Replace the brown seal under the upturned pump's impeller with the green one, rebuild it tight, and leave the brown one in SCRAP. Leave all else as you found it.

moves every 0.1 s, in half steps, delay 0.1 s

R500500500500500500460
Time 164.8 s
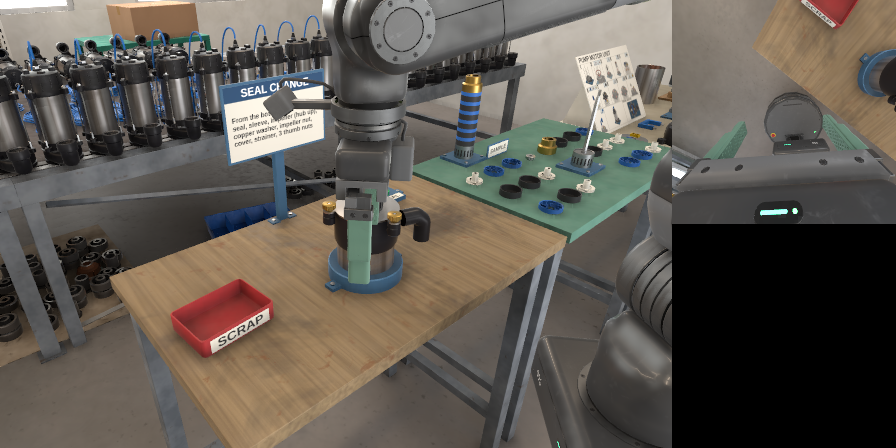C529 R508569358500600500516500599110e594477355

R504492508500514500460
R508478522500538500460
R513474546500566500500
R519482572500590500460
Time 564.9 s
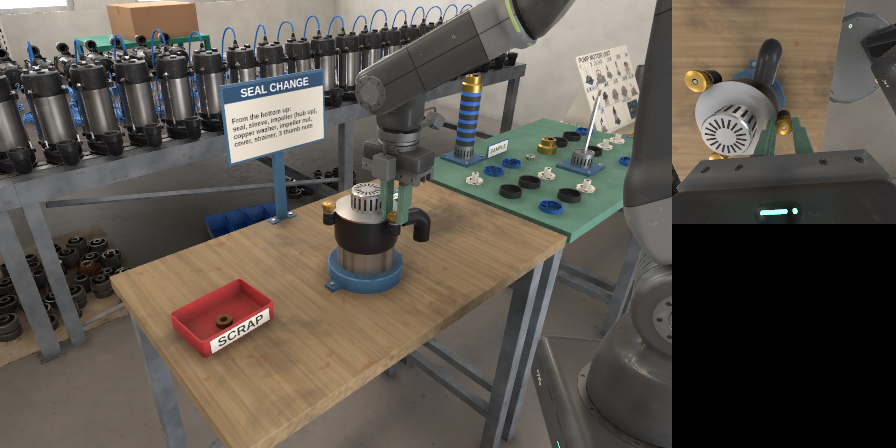C529 R525597427500600500568500427022e575481374

R500500498500528500500
R500500498500528500500
R500500498500526500500
R502500498500518500500
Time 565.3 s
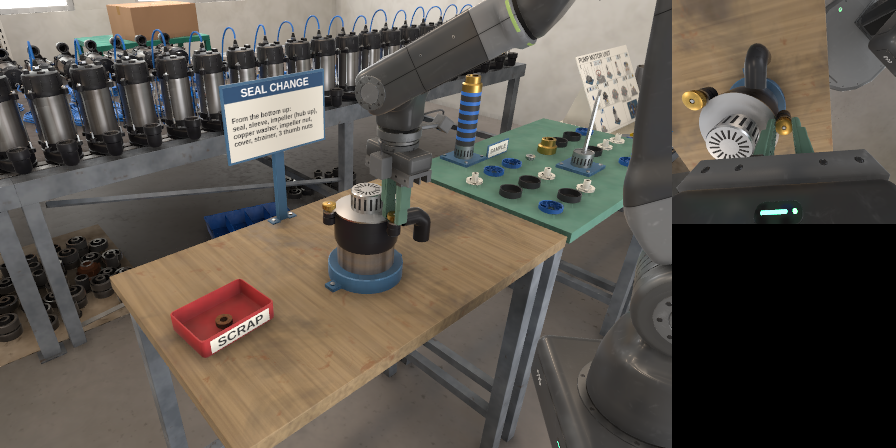C529 R525597427500600500552500415022e575481374

R500500498500498500500
hold
hold
hold
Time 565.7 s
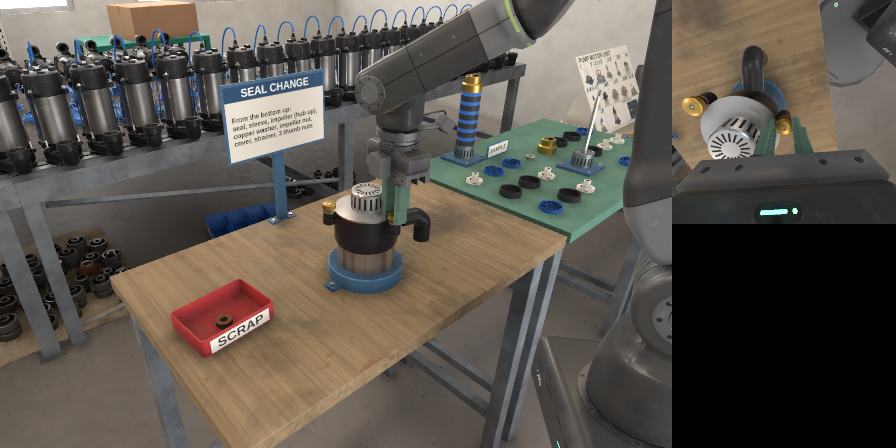C529 R525597427500600500548500412022e575481374

hold
R500500498500510500500
R500500498500524500500
R502500498500530502500
R502500498500528502500
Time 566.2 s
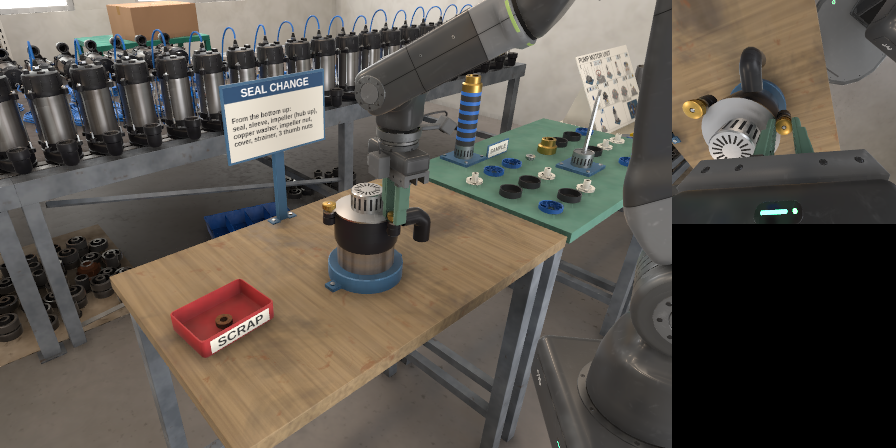C529 R525597426500600500542500409022e575481374

R502500498500518500500
hold
hold
R502498498500504500526
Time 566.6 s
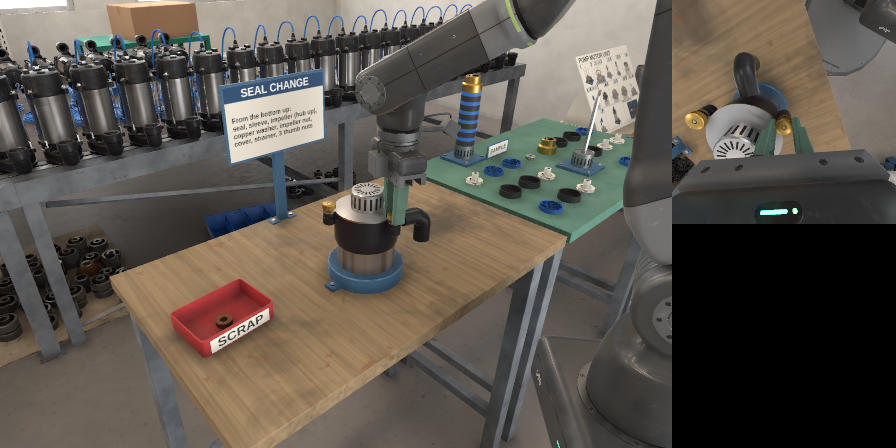C529 R525597427500600500532500405022e575481374

hold
hold
R502498500500504500500
R500500500
hold
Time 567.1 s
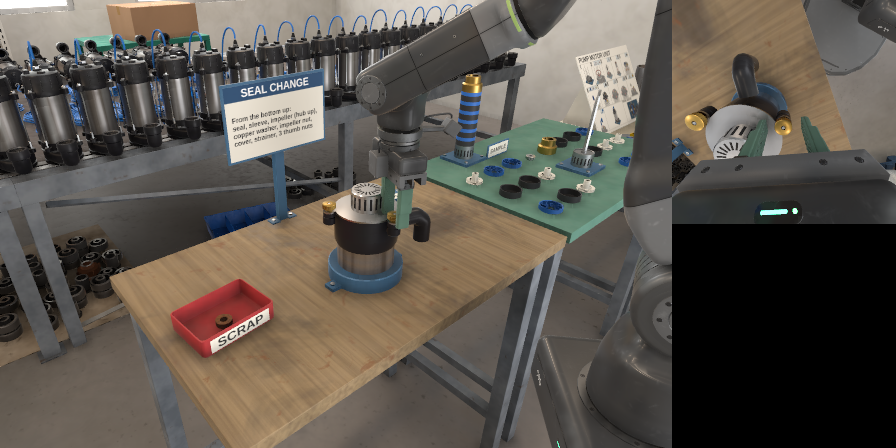C529 R525597426500600500530500405048e575481374

R500496500
R500482500
R500462500500494500500
R502436498500468500500
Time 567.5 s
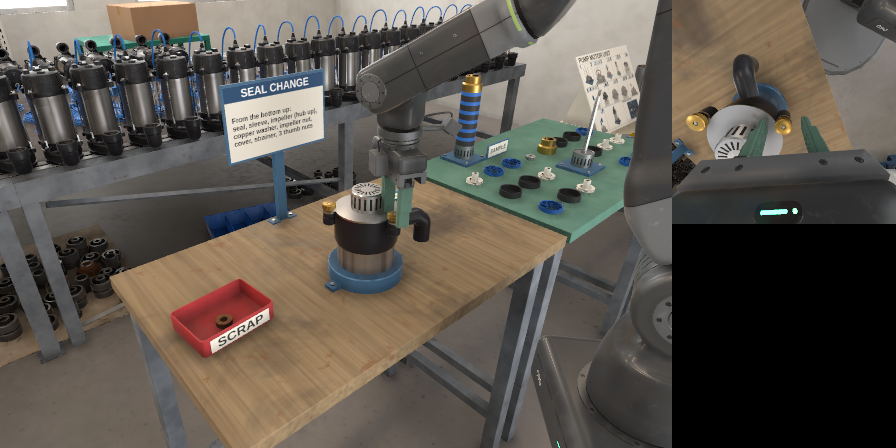C529 R525596427500600500530500405048e576481373

R506416496500440500500
R512402492500418500500
R518398488500406500500
R524404486500400500500
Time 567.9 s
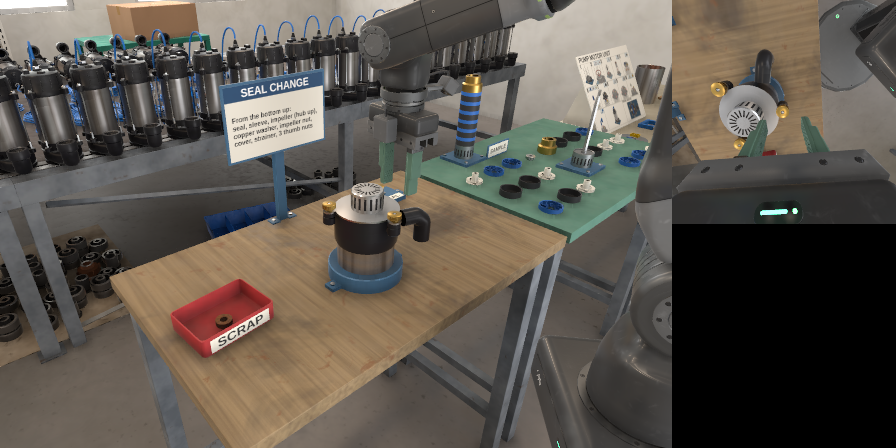C529 R526579426500600500564500423048e585478368

R532416483500398500500
R540430479500400500500
R544442475500404500500
R538460479500422498500
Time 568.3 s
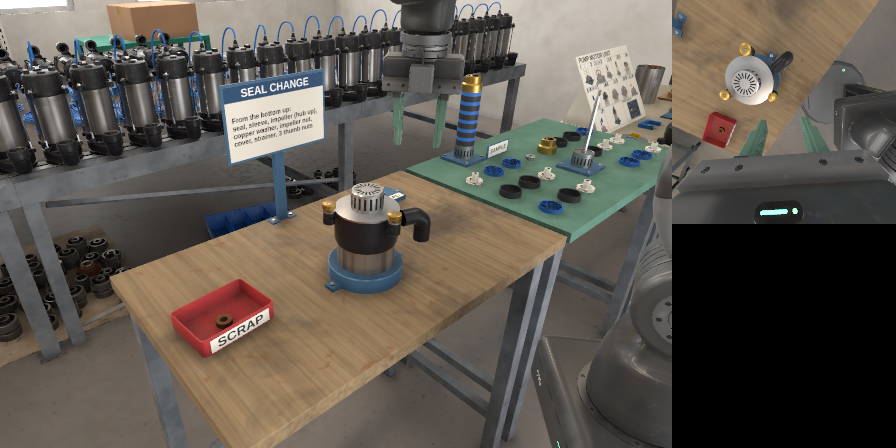C529 R533561423499600500599501487048e597477360

R530476482500444498500
R516490490500470498500
R506498496500490500500
hold
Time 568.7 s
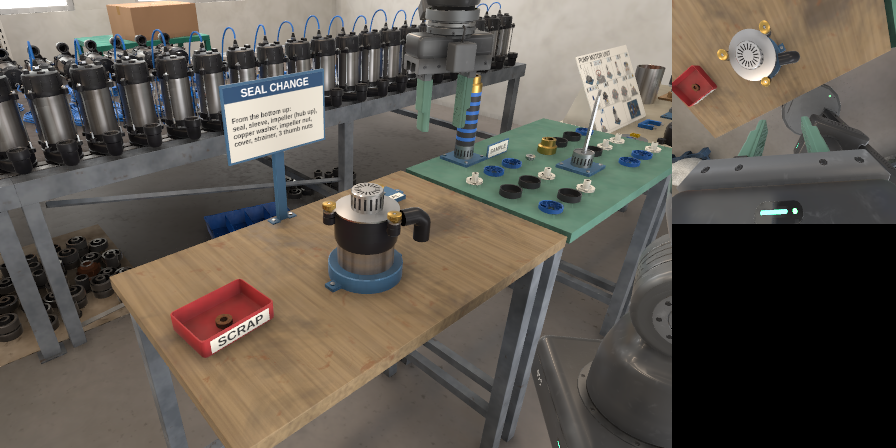C529 R540555419500600500595500530048e604476355

hold
hold
hold
hold
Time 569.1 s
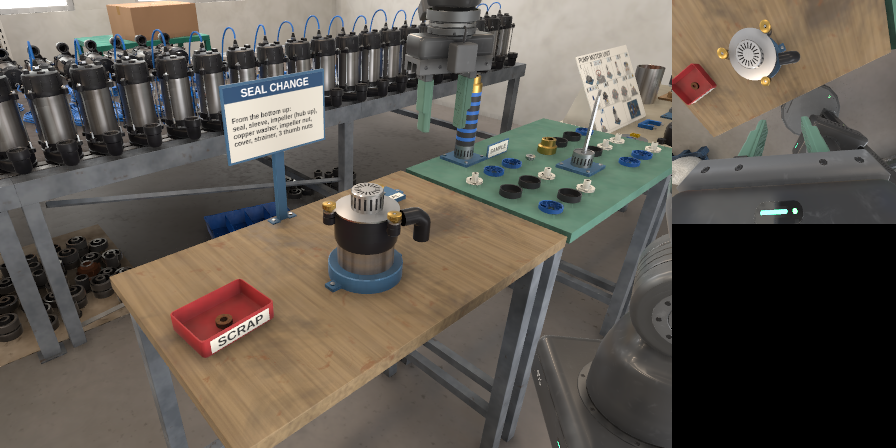C529 R539555419500600500595500530048e604476355

hold
hold
hold
hold
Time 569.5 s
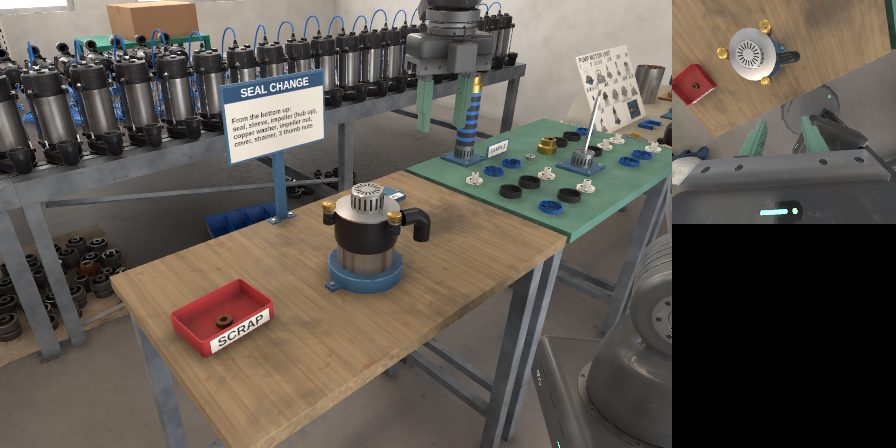C529 R539555419500600500595500530048e604476355

done
